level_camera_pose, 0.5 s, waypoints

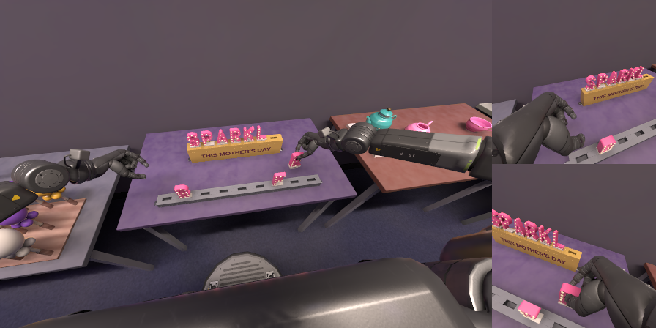R 214 501 433, -42 90 -6, -15 0 99, 5, tips 15 31 124, 16 59 125, 7 44 69, -10 40 61, -21 40 54. L -352 462 324, 57 82 9, 15 1 -99, 19, tips 15 -23 124, 15 -71 126, 7 -44 74, -10 -40 66, -22 -39 59. Base. Head -8 52. Camera 1417, 0 80 60, 100 0 0
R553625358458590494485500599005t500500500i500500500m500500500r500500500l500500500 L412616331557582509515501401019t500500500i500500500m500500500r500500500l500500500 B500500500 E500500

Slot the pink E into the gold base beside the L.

R539615384458591494485500599000t501510497i502489496m500500495r500501496l500500497 L412616331557582509515500401019t500501500m500501499r500499499
